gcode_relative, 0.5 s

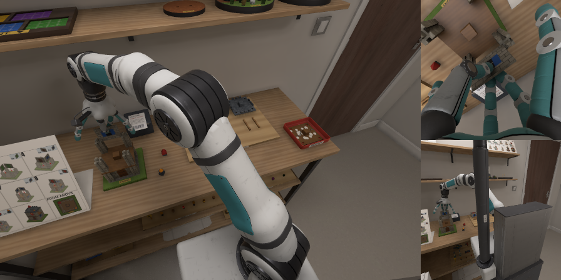R 606 382 201, 6 18 -98, 100 2 7, 2, tips 0 -8 146, 89 -29 145, 6 8 147, -6 8 147, -89 -29 145. Base. Head -18 49. Camera 16 165 716, 62 -20 -76, -30 -95 0

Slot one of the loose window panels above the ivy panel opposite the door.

G91 G1 X0.1 Y1.1 Z-28.0 A-0.2 B-0.5 C-0.5 S0.0
